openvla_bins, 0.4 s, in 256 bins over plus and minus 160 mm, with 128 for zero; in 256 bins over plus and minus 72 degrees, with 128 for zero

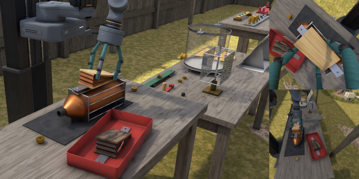R -138 -54 1286, -25 95 16, -79 -30 54, 110. Base. Camera 638, 6 -91 -40

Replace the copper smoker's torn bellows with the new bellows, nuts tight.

128 134 130 128 128 128 201 128 128 128
